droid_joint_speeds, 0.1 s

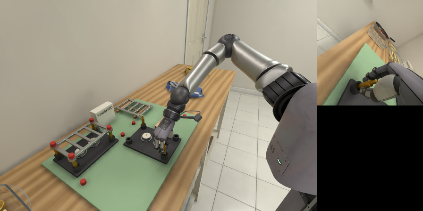R joints 128 55 35 125 -78 -21 -10, 419 -80 69, 3 4 -100, 47 88 5, 8, tips 13 28 104, 21 50 106, 5 49 105, -9 36 47. Torso joints 780. Base. Camera 329 312 497, 22 -83 -51, -97 -25 -2

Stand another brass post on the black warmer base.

[0.27, 0.14, 0.15, 0.07, 0.33, -0.34, -0.14, 0.87, -0.001, -0.020, 0.004, 0.003, 0.015, 0.003, 0.000, 0.024, 0.003, 0.000, 0.000, 0.000, 0.000, 0.000, 0.000, 0.00]
